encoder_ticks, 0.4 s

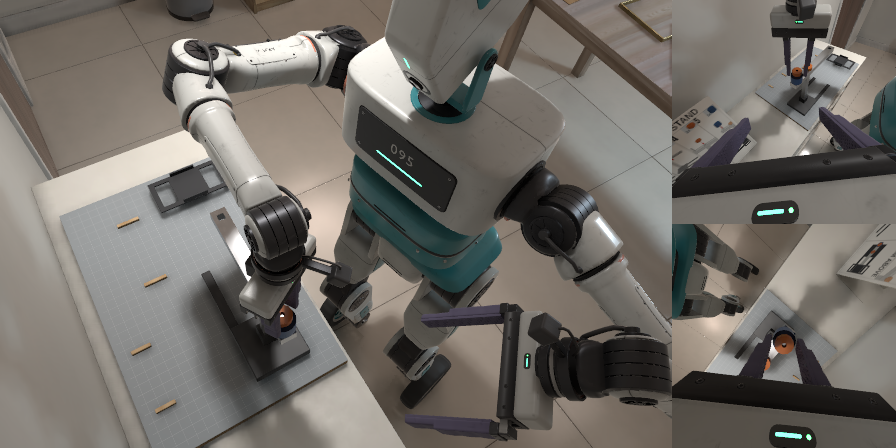R joints 112 7 -93 83 -69 92 -33, 430 28 291, 0 0 -100, 95 32 0, 45. L joints 17 73 25 127 -63 87 -10, 362 247 379, 37 -64 -67, -84 -54 5, 128. Torso joints 395. Base. Camera 642 301 1095, -41 -35 -84, -72 70 6
3320,2125,985,2993,1268,3092,1674,45,2239,2873,2331,3496,1329,3041,1939,128,395,0,0,2048

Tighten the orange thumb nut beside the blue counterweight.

3280,2127,1035,2994,1225,3129,1128,45,2241,2875,2329,3495,1331,3040,1939,128,394,0,0,2048
